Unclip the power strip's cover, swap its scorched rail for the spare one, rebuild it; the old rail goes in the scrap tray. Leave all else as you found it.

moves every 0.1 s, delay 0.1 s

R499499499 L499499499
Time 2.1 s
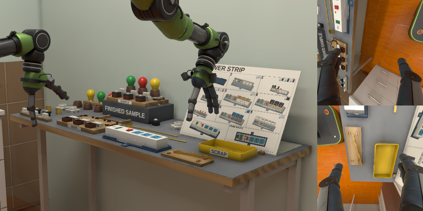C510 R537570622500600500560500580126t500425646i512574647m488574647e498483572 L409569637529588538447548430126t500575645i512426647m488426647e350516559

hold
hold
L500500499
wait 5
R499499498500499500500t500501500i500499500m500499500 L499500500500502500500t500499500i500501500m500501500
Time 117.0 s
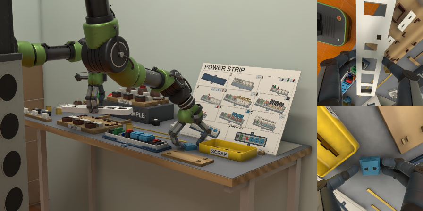C510 R528604641500600500404500473048t500467629i512532631m488532631e465518569 L442579694500600499525501597051t500533645i512465646m488465646e374516618

hold
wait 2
Rt500504500i500496499m500496499
Rt500510500i500489499m500489499
Rt500502499i500499499m500499499
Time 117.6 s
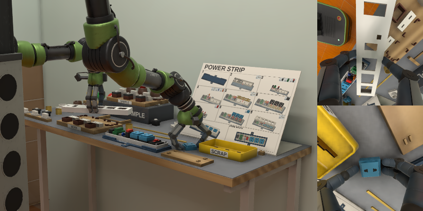C510 R528605641500600500404500473046t500468629i512532631m488532631e465518570 L442579694500600499525501597051t500533645i512465646m488465646e374516618

Rt500502500i500498500m500498500
Rt500502499
Rt500505499i500496499m500496499
Rt500506498i500495499m500495499
hold
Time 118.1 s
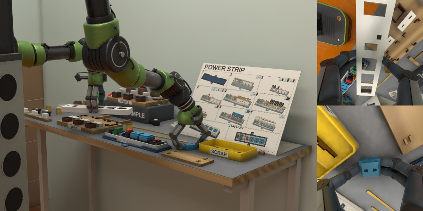C510 R528605641500600500404500473037t500473629i512527630m488527630e465518570 L442579694500600499525501597051t500533645i512465646m488465646e374516618

Rt500506498
R499496499i500495499m500495499
R499492499
R499489499
R498487499
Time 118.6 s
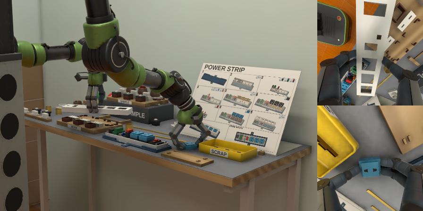C510 R528604641500600500404500473036t500473629i512527631m488527631e465518569 L442579694500600499525501597051t500533645i512465646m488465646e374516618

R489482500500495500500
R478478500500489500500
R464480499500482500500
R455485500500477500500
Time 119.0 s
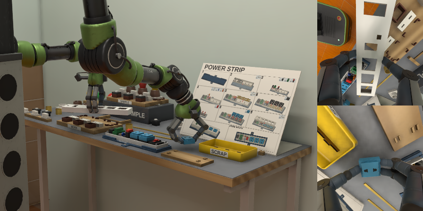C510 R525599641500600500405500467036t500473629i512527631m488527631e462519566 L442579694500600499525501597051t500533645i512465646m488465646e374516618

R449492500500474500500
R449496500500474500500
R456500500500477500500
R465502500500482500500
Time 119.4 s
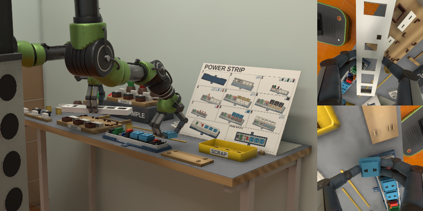C510 R508595641501600500419500441036t500473629i512527631m488527631e455520556 L442579694500600499525501597051t500533645i512465646m488465646e374516618

R479504500500489501500
R490506500
R497507500
R499508499
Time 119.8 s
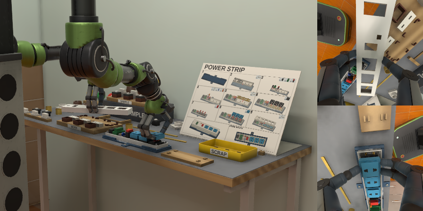C510 R499596641501600499430500428036t500473629i512527631m488527631e454520552 L442579694500600499525501597051t500533645i512465646m488465646e374516619

R500507499
R500505499
Lt500466488m500530492
hold
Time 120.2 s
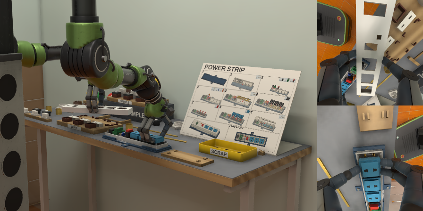C510 R499599641500600499430500428036t500473629i512527631m488527631e454520552 L442579694500600499525501597051t500533645i512465646m488465646e374516619

hold
Rt500503499i500497499m500497499
Rt500501500i500499500m500499500
Rt500498500i500502500m500502500
Rt500497500i500503500m500503500
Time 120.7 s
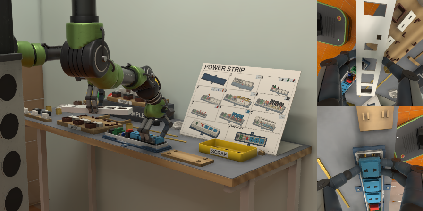C510 R499599641500600499430500428037t500473629i512527631m488527631e454520552 L442579694500600499525501597051t500533645i512465646m488465646e374516619

Rt500496500i500504500m500504500
Rt500492505i500508505m500508505
Rt500491508i500508508m500508508
hold
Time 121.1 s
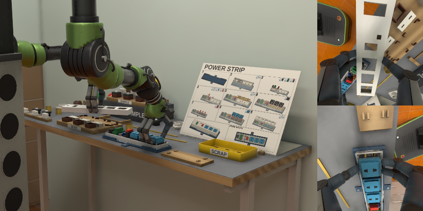C510 R499599641500600499430500428047t500468630i512532632m488532632e454520552 L442579694500600499525501597051t500533645i512465646m488465646e374516619

hold
hold
R499498500 L504500495500502500500
R499496500 L511500488500505500500
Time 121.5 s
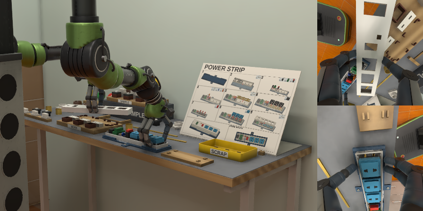C510 R499599641500600499430500428060t500461637i512538639m488538639e454520552 L442579694500600499525501597051t500533645i512465646m488465646e374516619

R500492500 L522501479500509500500
R500487499 L532502470500512499500
R504484496501502500500 L539503464500515499500
R511483492501505500500 L543502461500517500500
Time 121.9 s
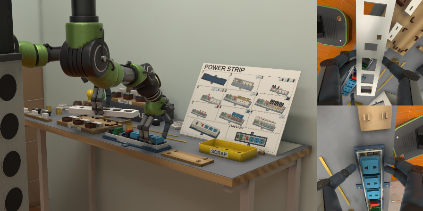C510 R499596641500600500430500428060t500461637i512538639m488538639e454520552 L450580686500600499536501593051t500533645i512465646m488465646e376515617

R520483486500509500500 L544502460500517500500
R529480480500513500500 L543502460500517500500
R536477476500516500500 L543504460500517499500
R539476475500517499500 L543505461499517499500
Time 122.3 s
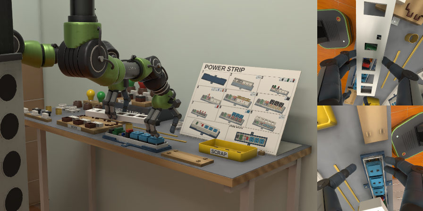C510 R507590636500600500422500437060t500461637i512538639m488538639e453519550 L466581672499600500555501584051t500533645i512465646m488465646e381514616

R539475475499517499500 L538510465499515499500
R539475475499517499500 L529516473499512500500
R535478477499516500500 L518520482500508500500
R529483480500513500500 L509520491
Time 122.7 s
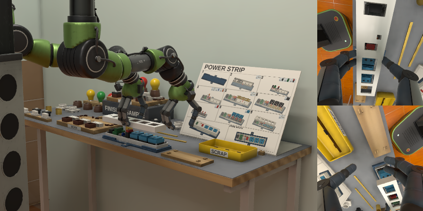C510 R522581627500600500411500455060t500461637i512538639m488538639e452519551 L479586661499600499568501573051t500533645i512465646m488465646e389512615

R520489486499509499500 L503517497500502499500
L500513500
L498509500
R499499499500500500500 L498505500
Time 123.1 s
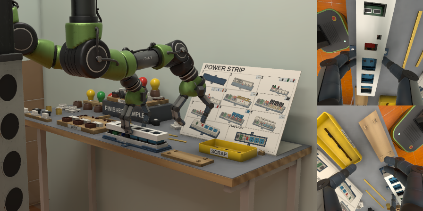C510 R529578623500600500406500465060t500461637i512538639m488538639e453520553 L481592660499600499570501571051t500533645i512465646m488465646e393510616

L498502499500499499500
L498501499
L498501498500499500500
L498501498500499500500
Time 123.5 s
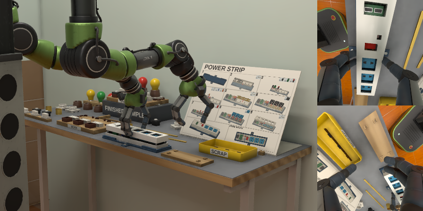C510 R529578623500600500407500465060t500461637i512538639m488538639e453520553 L481593660500600499570501571051t500533645i512465646m488465646e393510616

hold
L498500499
L498501499
L498502499
L498503500
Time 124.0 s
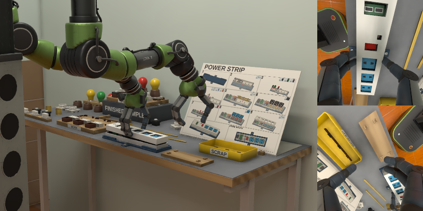C510 R529578623500600500407500464060t500461637i512538639m488538639e453520553 L481594660500600499570501571051t500533645i512465646m488465646e393510616

L498504500
L498504500
R499499500 L498506500
hold
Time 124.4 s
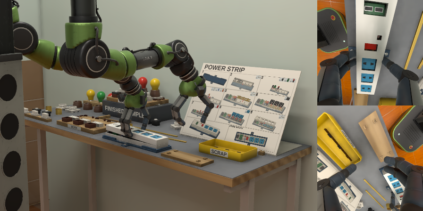C510 R529578623500600500407500464060t500461637i512538639m488538639e453520553 L481594660500600499570500571051t500533645i512465646m488465646e393510616

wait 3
L498506499
hold
R500499501
hold
